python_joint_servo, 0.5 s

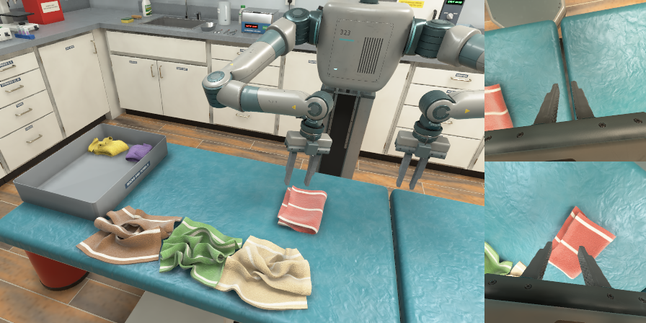R joints 68 28 -80 112 66 -101 56, 542 -108 110, 8 -9 -99, -41 90 -12, 56. L joints 86 48 -101 128 79 -80 81, 467 216 133, 0 0 -100, 0 100 0, 26. Torso joints 697. Base. Camera 1366 -37 724, -79 -25 -56, -32 95 3
right.servo_j([1.183, 0.488, -1.393, 1.961, 1.152, -1.768, 0.974])
right.gripper.move(0.056)
left.servo_j([1.504, 0.838, -1.770, 2.231, 1.380, -1.404, 1.409])
left.gripper.move(0.026)
torso.move(0.697)
base.move(0.000, 0.000, 0.000)

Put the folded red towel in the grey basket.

right.servo_j([1.219, 0.270, -1.491, 1.705, 1.190, -1.762, 1.368])
left.servo_j([1.505, 0.839, -1.769, 2.231, 1.381, -1.404, 1.408])
